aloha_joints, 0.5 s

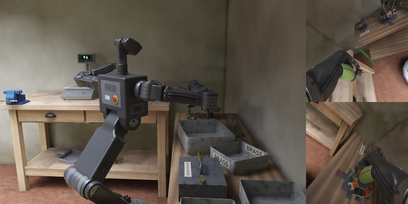R joints 77 61 -75 122 74 -61 21, 439 -159 114, 1 1 -100, 74 67 1, 3, tips 15 34 124, 16 59 125, 7 44 68, -10 41 60, -21 40 54. L joints 106 95 -80 133 101 -73 10, 334 310 222, 1 -1 -100, -87 50 -1, 0, tips 15 -36 124, 16 -58 125, 6 -43 75, -10 -40 66, -21 -39 59. Torso joints 372. Base. Camera -909 -1303 562, 65 73 -21, 74 -67 -2
[1.857, 1.666, -1.399, 2.318, 1.758, -1.276, 0.179, 0.00, 0.015, -0.036, 0.124, 0.016, -0.058, 0.125, 0.006, -0.043, 0.075, -0.010, -0.040, 0.066, -0.021, -0.039, 0.059, 1.338, 1.061, -1.305, 2.135, 1.284, -1.058, 0.368, 0.03, 0.015, 0.034, 0.124, 0.016, 0.059, 0.125, 0.007, 0.044, 0.068, -0.010, 0.041, 0.060, -0.021, 0.040, 0.054, 0.372, 0.000, 0.000, 0.000]

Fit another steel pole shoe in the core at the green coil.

[1.859, 1.666, -1.398, 2.315, 1.761, -1.278, 0.178, 0.00, 0.015, -0.036, 0.124, 0.016, -0.058, 0.126, 0.006, -0.044, 0.074, -0.010, -0.040, 0.066, -0.021, -0.039, 0.059, 1.393, 1.051, -1.336, 2.124, 1.318, -1.077, 0.370, 0.00, 0.015, 0.039, 0.123, 0.016, 0.055, 0.124, 0.007, 0.044, 0.073, -0.010, 0.041, 0.065, -0.021, 0.039, 0.059, 0.372, 0.000, 0.000, 0.000]
